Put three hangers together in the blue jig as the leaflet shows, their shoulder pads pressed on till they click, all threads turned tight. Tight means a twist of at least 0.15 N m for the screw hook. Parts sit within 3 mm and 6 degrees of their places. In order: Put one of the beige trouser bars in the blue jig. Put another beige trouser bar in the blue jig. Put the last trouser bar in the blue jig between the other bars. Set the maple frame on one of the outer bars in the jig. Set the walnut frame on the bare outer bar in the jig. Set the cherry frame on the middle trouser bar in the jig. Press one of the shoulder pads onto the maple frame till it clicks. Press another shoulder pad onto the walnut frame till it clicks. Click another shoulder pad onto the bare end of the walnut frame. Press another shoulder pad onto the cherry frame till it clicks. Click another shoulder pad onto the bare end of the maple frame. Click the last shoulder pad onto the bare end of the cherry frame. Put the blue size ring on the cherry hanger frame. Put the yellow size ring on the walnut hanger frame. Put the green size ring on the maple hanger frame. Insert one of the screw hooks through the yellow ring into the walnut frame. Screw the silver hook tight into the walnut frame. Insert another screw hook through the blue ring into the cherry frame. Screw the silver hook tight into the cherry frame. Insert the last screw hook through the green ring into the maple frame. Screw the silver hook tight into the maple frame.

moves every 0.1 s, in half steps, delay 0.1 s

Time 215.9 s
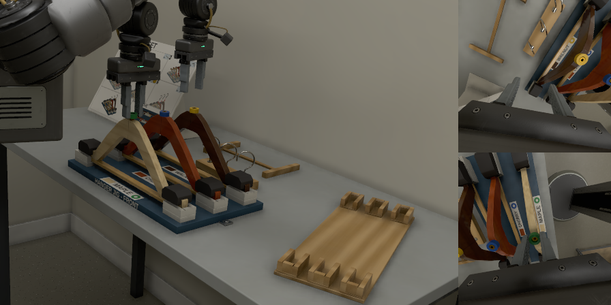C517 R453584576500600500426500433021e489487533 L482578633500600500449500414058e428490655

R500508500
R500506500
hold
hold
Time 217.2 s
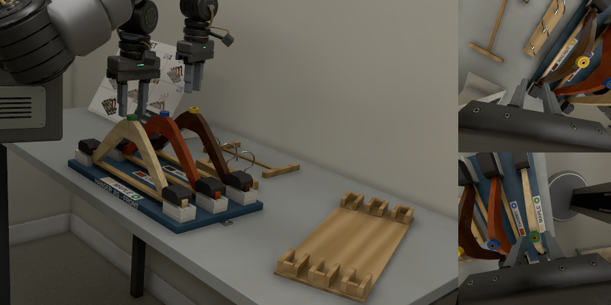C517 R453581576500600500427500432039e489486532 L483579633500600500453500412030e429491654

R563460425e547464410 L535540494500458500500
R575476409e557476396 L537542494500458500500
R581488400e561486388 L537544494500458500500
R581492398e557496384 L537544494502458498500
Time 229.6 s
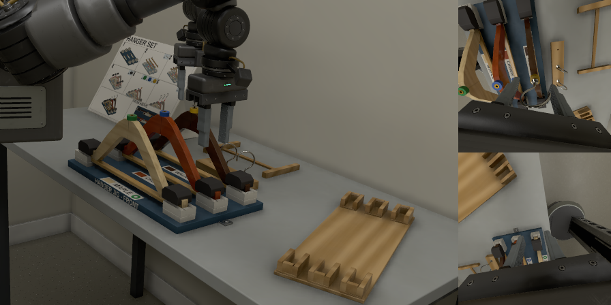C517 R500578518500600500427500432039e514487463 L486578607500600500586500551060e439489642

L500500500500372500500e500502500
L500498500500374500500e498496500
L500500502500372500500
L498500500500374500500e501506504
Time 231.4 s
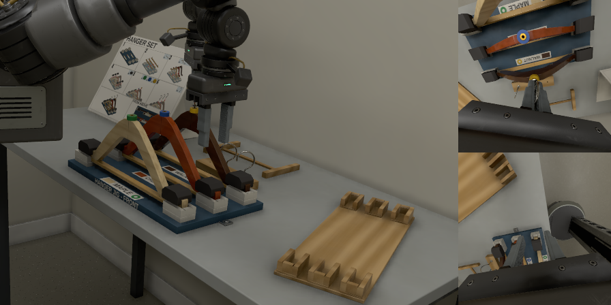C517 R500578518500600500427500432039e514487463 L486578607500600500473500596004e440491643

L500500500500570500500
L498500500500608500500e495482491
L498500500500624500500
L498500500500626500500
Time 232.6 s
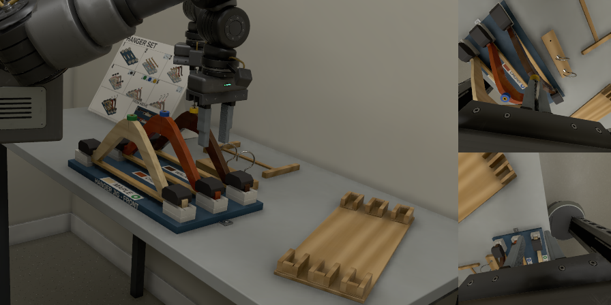C517 R500578518500600500427500432039e514487463 L486578607500600500598500481003e438482638

L500500500500626500500
L498500500500626500500e501496494
L500500500500628500500
L500500500500628500500e500498498
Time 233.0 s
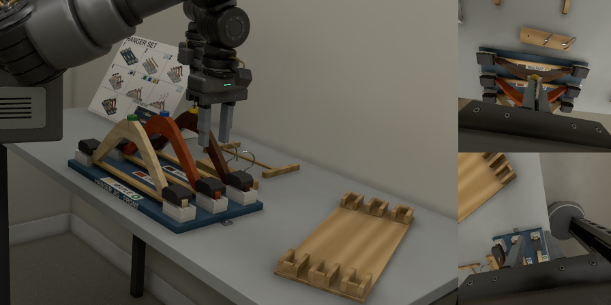C517 R500578518500600500427500432039e514487463 L486578607500600500552500415003e437479635

L500500500500628500500e502500498
L498500500502628500500
L498500500500626500500e502504502
L500500500500626500500
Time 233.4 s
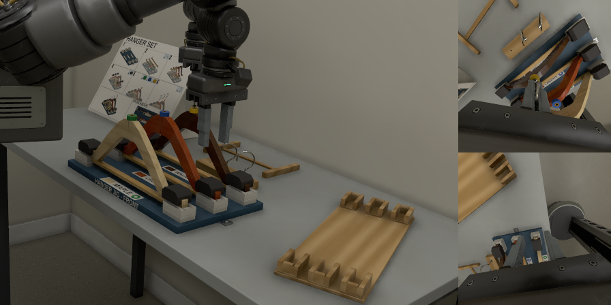C517 R500578518500600500427500432039e514487463 L486578607500600500471500404003e437478634

L500500500500626502500e502502500
L500500500500626500500e502502498
L500500500500626500500
L500500500500628500500e502504502
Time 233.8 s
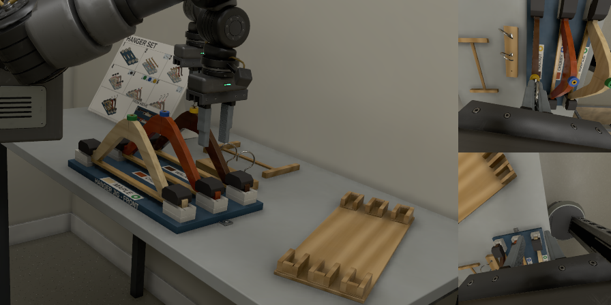C517 R500578518500600500427500432039e514487463 L486578607500600500410500456003e437478635

L500500500502628500500
L500500500500628500500
L500500502500628500500
L500500502500602500500
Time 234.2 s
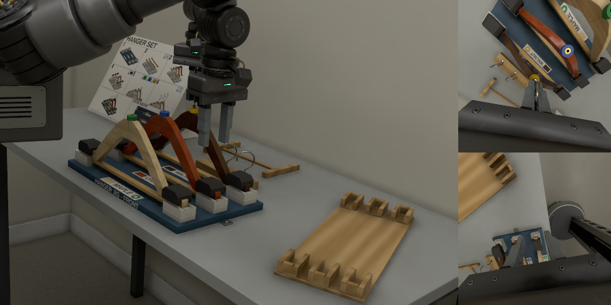C517 R500578519500600500427500432039e514487463 L486578607500600500407500537003e437478634

L500500500500558500500
hold
hold
hold
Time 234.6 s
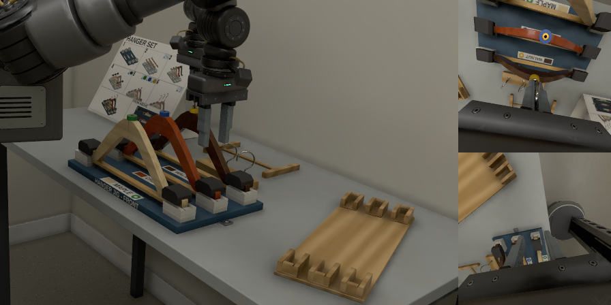C517 R500578518500600500427500432039e514487463 L486578607500600500434500575003e437476632

L498500500502500500540
L498500500500500500540
L500500500500500500540
L500500500500500500540
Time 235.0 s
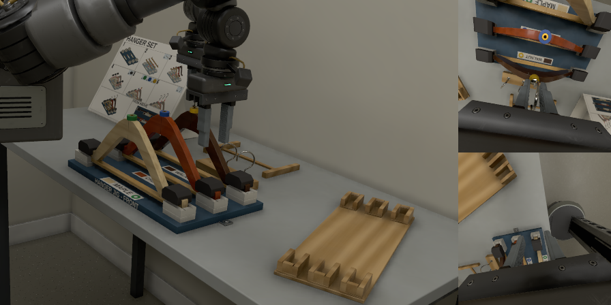C517 R500578518500600500427500432039e514487463 L486578607500600500434500575026e437476632

L500500500500500500527
hold
L500500500500492498500
L500500500500454498500
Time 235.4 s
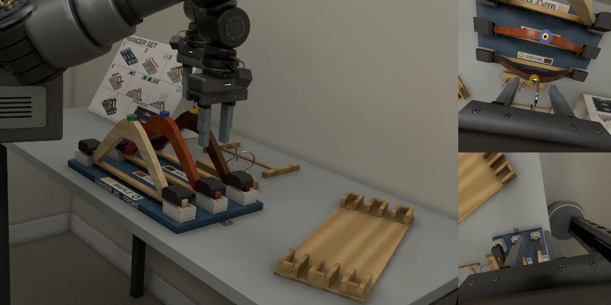C517 R500578518500600500427500432039e514487463 L486578607500600500434500575060e437476632

L500500500500410500500
L500500502500380500500
L500500502500372500500
L500500500500374500500e502516512
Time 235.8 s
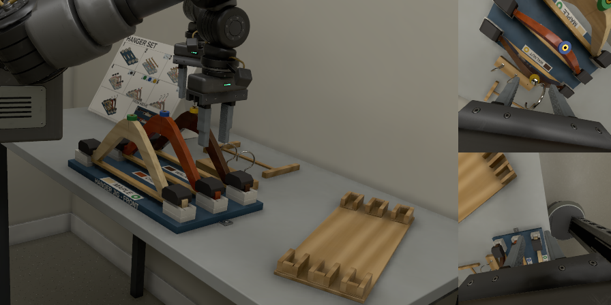C517 R500578518500600500427500432039e514487463 L486578607500600500404500526060e437478635

L500500500500374500500
L498500500500374500500
L498500500500372500500
L500500500500372500500
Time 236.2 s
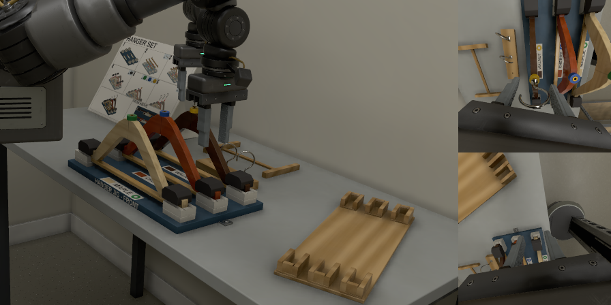C517 R500578518500600500427500432039e514487463 L486578607500600500415500447060e438482638

L500500500500372500500
L500500500500374500500e505516509
L500500500502374500500
L500500500502372500500
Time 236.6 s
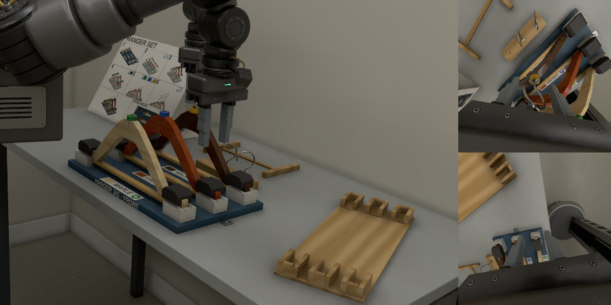C517 R500578519500600500427500432039e514487463 L486578607500600500483500401060e439486641

L500500500500374500500
L500500500500372500500e502518511
L498500500500374500500e500500500
L498500500500374500500e499494496
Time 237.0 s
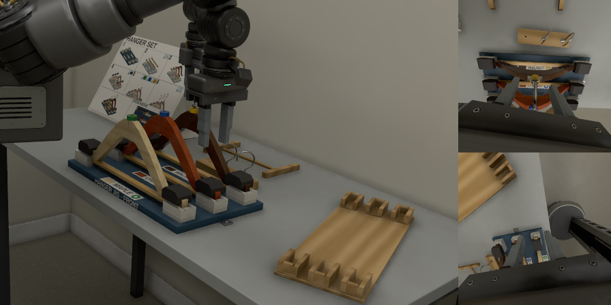C517 R500578519500600500427500432039e514487463 L486578607500600500569500428060e439490642

L498498500500374500500
L500498500500374500500e500498498
L500500500500374500500
L500500500500374500500e502502500
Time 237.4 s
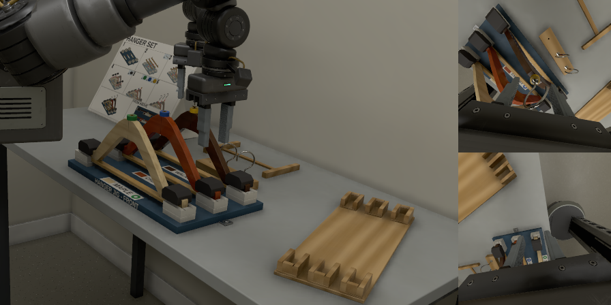C517 R500578518500600500427500432039e514487463 L486578607500600500600500492060e439490643

L498500500500374500500e500498498
L500500500500372500500e499494496
L500500500500374500500
L500500500500372500500e500498498
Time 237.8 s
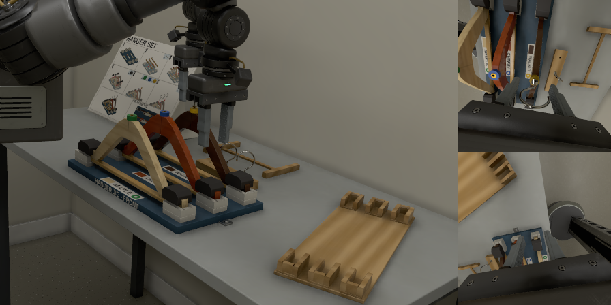C517 R500578518500600500427500432039e514487463 L486578607500600500573500568060e439489642

L500500500500372500500
L500500500500372500500e502502500
L498500500500382500500
L500500500500420500500
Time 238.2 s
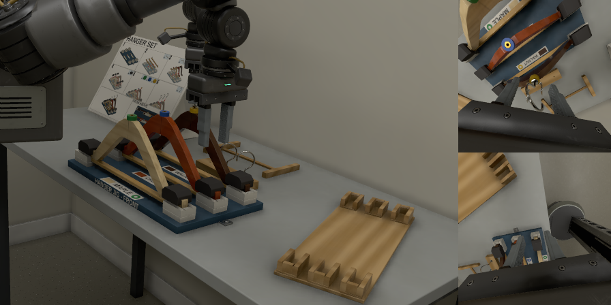C517 R500578518500600500427500432039e514487463 L486578607500600500499500600060e439490643

L500500500500462500500
hold
hold
hold
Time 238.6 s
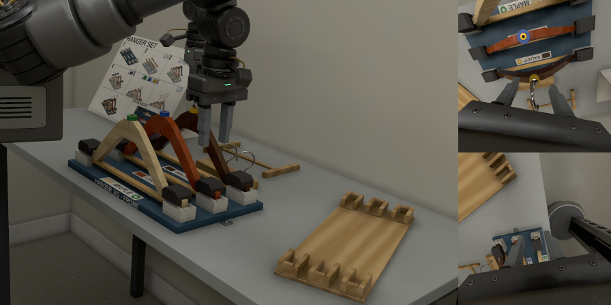C517 R500578518500600500427500432039e514487463 L486578607500600500473500596060e440492643

L498500500500502500460
L498500502500502500460
L500500502500500500460
L500500500500500500460
L500500500500500500471
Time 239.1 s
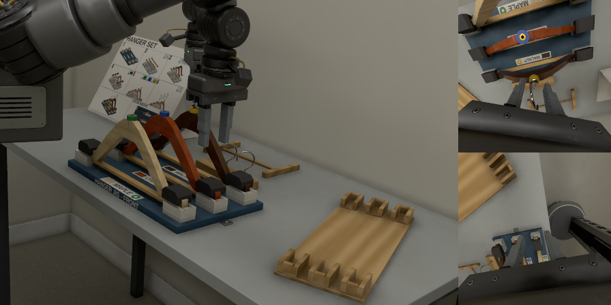C517 R500578518500600500427500432039e514487463 L486578607500600500473500596029e440492643

hold
hold
hold
L500500500500524500500
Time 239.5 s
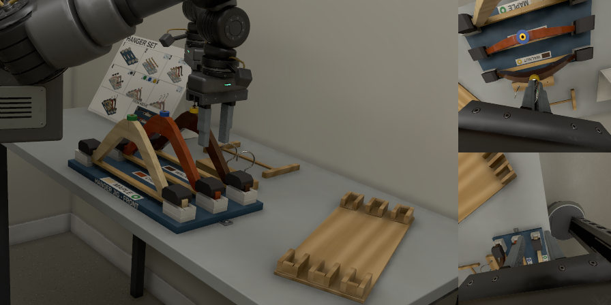C517 R500578518500600500427500432039e514487463 L486578607500600500473500596004e440492643

L500500500500568500500
L500500500500606500500e496480489
L500500500500626500500
L500500500500628500500
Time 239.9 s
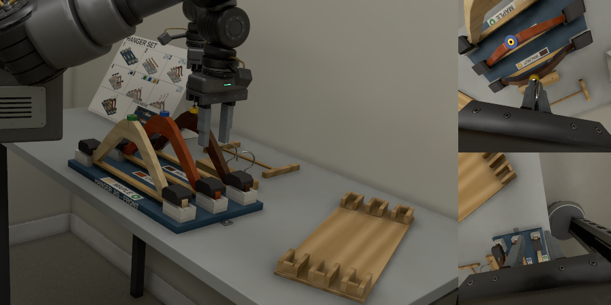C517 R500578518500600500427500432039e514487463 L486578607500600500509500600003e439490643

L498500500500628500500
L500500500500626500500e496478485
L500500500500628500500
L500500500500626500500
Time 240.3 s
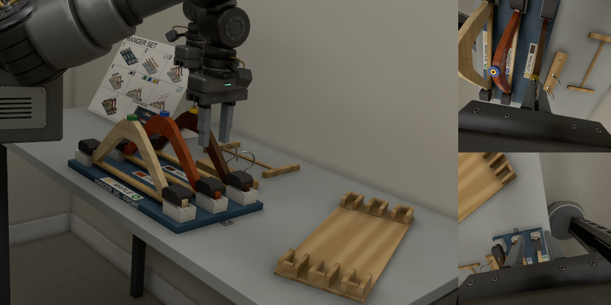C517 R500578518500600500427500432039e514487463 L486578607500600500580500560003e439487641

L498500500500626500500e496478485
L500500500500628500500
L500500500500628500500
L500500500500628500500
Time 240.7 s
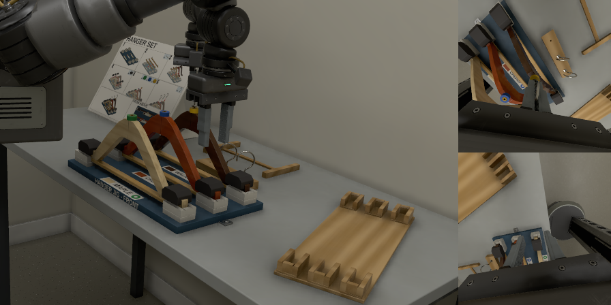C517 R500578518500600500427500432039e514487463 L486578607500600500598500481003e438482638

L500500500500626500500e497478479
L500500500500626500500e499482484
L498500500500628500500e499492492
L498500500500628500500
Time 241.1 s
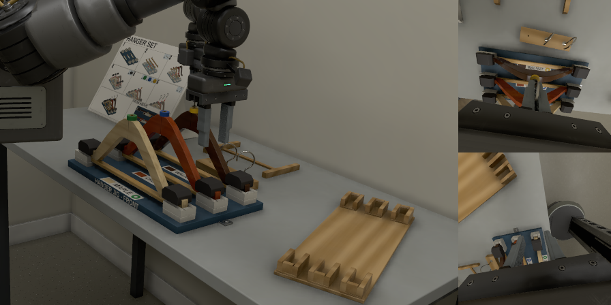C517 R500578518500600500427500432039e514487463 L486578607500600500552500415003e437479635

L500500500500626500500e502504502
L500500500500626500500
L500500500500628500500e502502500
L500500500500628500500e500502500
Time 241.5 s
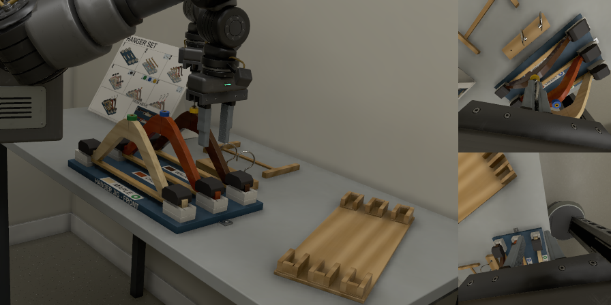C517 R500578519500600500427500432039e514487463 L486578607500600500462500407003e437478634

L500500500500628500500
L500500500500628500500e502504502
L500500500500626500500
L500500500500626500500e500500500
